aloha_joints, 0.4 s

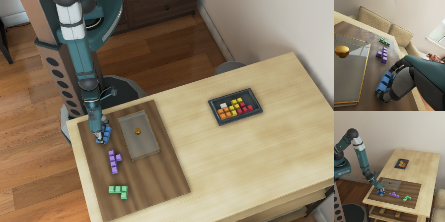R joints 63 37 133 -30 21, 289 -399 28, 23 3 -97, 17 -99 1, 42, tips 15 7 124, 15 85 125, 7 43 68. Torso joints 618. Base. Camera 788 -967 1372, -19 48 -86, 94 34 -2
[1.107, 0.647, 2.325, -0.517, 0.367, 0.44, 0.015, 0.007, 0.124, 0.015, 0.085, 0.125, 0.007, 0.043, 0.068, 0.618, 0.000, 0.000, 0.000]

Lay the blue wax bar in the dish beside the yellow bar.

[1.074, 0.628, 2.299, -0.441, -0.089, 0.28, 0.015, 0.010, 0.124, 0.015, 0.082, 0.125, 0.007, 0.043, 0.069, 0.618, 0.000, 0.000, 0.000]
